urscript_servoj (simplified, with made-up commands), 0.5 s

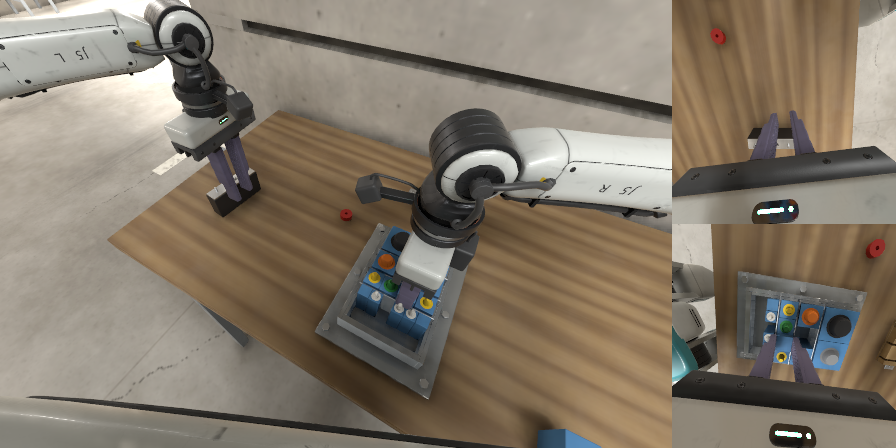R joints 86 32 -87 122 -92 93 24, 342 -90 80, -1 -1 -100, 92 -40 0, 28. L joints 100 42 -100 90 -82 87 -67, 509 230 112, 0 0 -100, -92 40 0, 22. Torso joints 371. Base. Head 5 52. Camera 145 7 484, 62 6 -78, 10 -100 0
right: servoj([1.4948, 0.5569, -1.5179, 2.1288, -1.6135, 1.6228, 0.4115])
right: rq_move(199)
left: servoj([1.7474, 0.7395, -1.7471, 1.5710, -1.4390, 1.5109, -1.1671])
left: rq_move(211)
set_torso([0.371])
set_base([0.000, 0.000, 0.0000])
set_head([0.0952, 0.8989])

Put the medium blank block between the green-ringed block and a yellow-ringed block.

right: servoj([1.4949, 0.5541, -1.5212, 2.1319, -1.6175, 1.6228, 0.4181])
right: rq_move(169)
left: servoj([1.7477, 0.7406, -1.7469, 1.5720, -1.4389, 1.5108, -1.1672])
set_base([0.000, 0.000, -0.0001])
